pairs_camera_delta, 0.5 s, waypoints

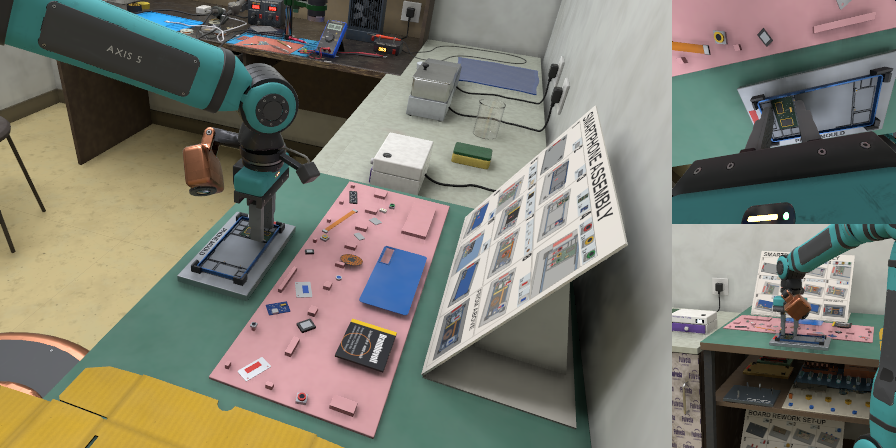R -124 5 858, -9 83 55, -30 51 -81, 31. Camera 523, 9 -83 -55

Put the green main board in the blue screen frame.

position x=+1 y=-4 z=-2 rotation rx=-0.1 ry=+0.0 rz=+0.1
